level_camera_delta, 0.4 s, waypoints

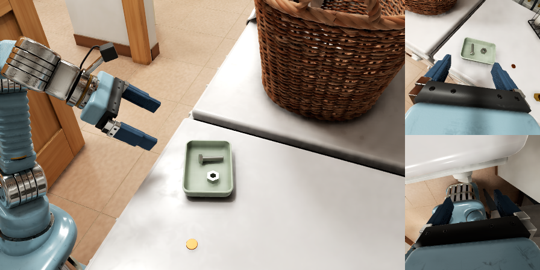R -353 625 90, 0 100 0, -38 0 -92, 94. L -106 453 483, 79 61 2, 2 0 -100, 94. Camera 1489, -1 71 70, 100 1 0

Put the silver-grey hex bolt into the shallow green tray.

done
